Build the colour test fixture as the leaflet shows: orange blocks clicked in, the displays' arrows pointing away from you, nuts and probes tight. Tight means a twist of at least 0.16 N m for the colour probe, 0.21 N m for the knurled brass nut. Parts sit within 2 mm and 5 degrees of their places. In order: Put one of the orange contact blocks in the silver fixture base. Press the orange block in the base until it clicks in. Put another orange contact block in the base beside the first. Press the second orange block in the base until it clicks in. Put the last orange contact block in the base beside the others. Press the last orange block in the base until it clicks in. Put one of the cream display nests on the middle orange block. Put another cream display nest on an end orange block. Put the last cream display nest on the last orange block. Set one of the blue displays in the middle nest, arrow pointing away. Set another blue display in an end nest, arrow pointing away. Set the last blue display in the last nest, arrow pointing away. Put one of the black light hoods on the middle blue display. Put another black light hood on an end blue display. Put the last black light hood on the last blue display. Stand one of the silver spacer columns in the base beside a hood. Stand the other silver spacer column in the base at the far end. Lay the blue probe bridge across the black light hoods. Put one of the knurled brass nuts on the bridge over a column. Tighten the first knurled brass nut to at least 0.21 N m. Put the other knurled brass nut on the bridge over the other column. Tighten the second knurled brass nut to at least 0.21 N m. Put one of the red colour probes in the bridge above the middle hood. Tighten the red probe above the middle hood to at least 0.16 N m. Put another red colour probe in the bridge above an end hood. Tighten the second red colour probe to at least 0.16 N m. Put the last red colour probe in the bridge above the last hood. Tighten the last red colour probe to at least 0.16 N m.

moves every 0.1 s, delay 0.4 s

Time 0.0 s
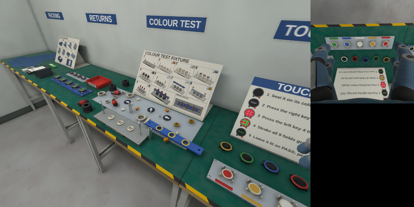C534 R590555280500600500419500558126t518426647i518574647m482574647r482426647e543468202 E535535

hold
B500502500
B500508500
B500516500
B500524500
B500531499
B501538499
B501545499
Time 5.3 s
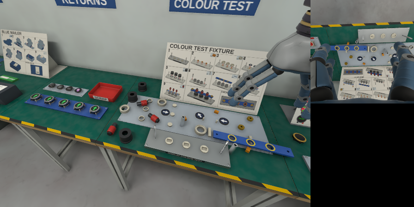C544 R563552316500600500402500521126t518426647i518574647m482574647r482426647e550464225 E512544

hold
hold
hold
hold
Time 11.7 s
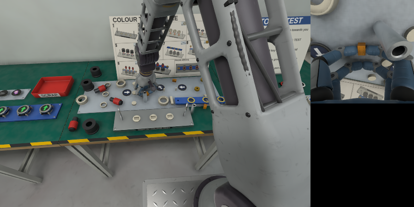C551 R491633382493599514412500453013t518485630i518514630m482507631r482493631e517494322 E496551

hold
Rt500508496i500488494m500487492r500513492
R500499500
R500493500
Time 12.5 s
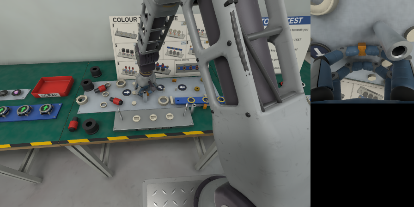C551 R491633382493599514412500453009t518488630i518513630m482506630r482494630e517494322 E496551

R512460485499520500500
R518470478500530500500
R523486472500538500500
R526496469499544500500
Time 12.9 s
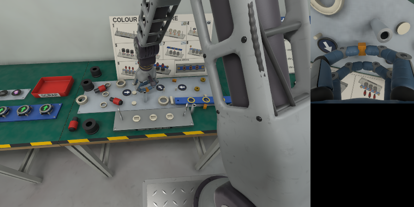C551 R491623382493599515410500456009t518488630i518513630m482506630r482494630e519488317 E496551

R527499468499546500500
R528500467499547500500
R528500466500547500500
R528500467500547499500
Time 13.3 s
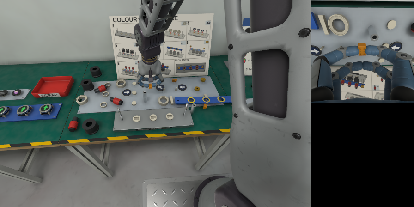C551 R499610372499599516400499498009t518488630i518513630m482506630r482494630e525478304 E496551

R528501468499547500500
R526502470499544500500
R523504473499538500500
R517514480499528500500
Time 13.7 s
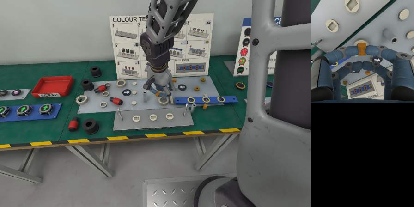C551 R511610358509599512422499563009t518488630i518513630m482506630r482494630e528473296 E496551

R511522488500519500500
R504522494500509499500
R501516498
R500509500500500500500
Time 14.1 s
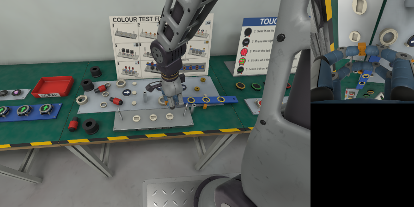C551 R522611344514599504475500597009t518488630i518513630m482506630r482494630e532470292 E496551

hold
hold
hold
R499505500
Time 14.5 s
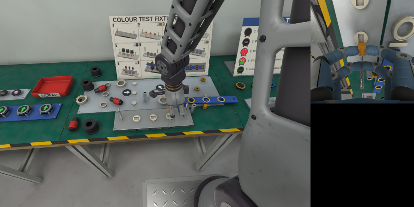C551 R525620340515599501493500600009t518488630i518513630m482506630r482494630e530474299 E496551

R499511499
R499515498
R499515499
R499513499
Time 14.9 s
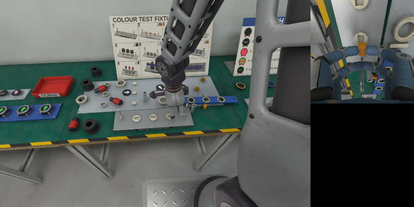C551 R525620341515599501493500600009t518488630i518513630m482506630r482494630e530474299 E496551

R499509499500501500500t500505497i500490494m500490494r500510494
Rt500502499i500496498m500496498r500504498
Rt500499500i500500501m500500501r500500501
Ri500501500m500501500r500499500
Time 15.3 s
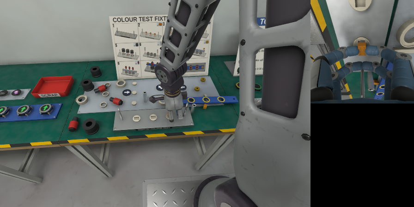C551 R525627340515599501493500600009t518488630i518513630m482506630r482494630e528477304 E496551

Rt500499500i500501500
Rm500501499r500499499
Rt500497499i500503499m500503499r500497499
Rt500493501i500507500m500508500r500492500
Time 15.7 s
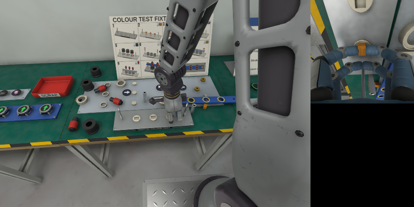C551 R524628340515599501494500600011t518487630i518513630m482507631r482493631e527478306 E496551

Rt500493500i500508500m500511500r500489500
Rt500497500i500504500
Rt500501500i500500501m500505500r500495500
hold
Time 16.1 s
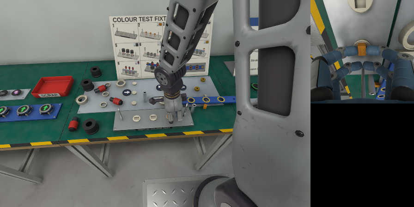C551 R524628340515599501494500600018t518483630i518517630m482510630r482490630e527478306 E496551

Ri500498500
Rt500501500i500498500
hold
hold
R500495500
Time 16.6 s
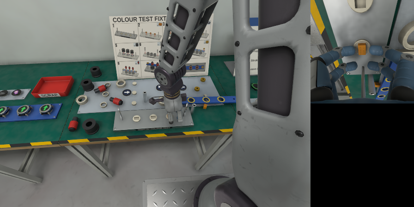C551 R524628340515599501494500600023t518481631i518520631m482518631r482482631e527478306 E496551

R500490499
R501492493
R501499487
R501504490
R501508496
R500509499
